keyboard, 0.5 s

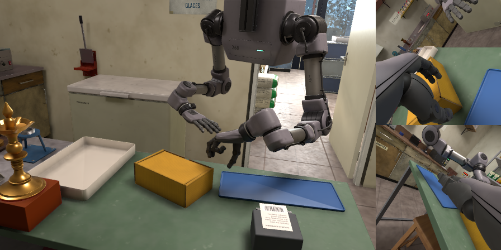R 85 534 1275, 26 92 -30, 60 -40 -69, 30, tips 55 104 74, 30 143 97, 5 154 102, -20 144 97, -44 122 85. L 131 491 975, -27 96 -4, 74 18 -64, 63, tips 15 -10 124, 24 -88 126, 5 -88 125, -11 -40 66, -27 -37 60. Base. Camera 607, 1 35 94, 100 -3 0

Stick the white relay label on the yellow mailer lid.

L> d36 f9 s34 i1 q12 j16 x35 thumb 0 -11 0 index -1 16 0 middle 0 14 0
